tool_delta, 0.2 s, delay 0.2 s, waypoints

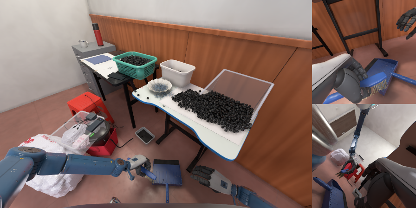R 288 931 294, -62 65 44, -66 -74 16, 79, tips 21 16 177, 30 117 178, 6 117 178, -18 118 173, -39 121 155. L -76 1004 375, 33 93 -14, -56 8 -82, 30, tips 21 -37 177, 30 -88 178, 5 -88 178, -18 -87 173, -40 -86 155. Head 0 40. Camera 1160, 0 65 76, 100 0 0

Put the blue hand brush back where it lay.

R500500500500500500501t500500500i500500500m500500500r500500500l500500500 L474544495496502509485t499467489i499519494m500509496r501504499l500502500 E498504
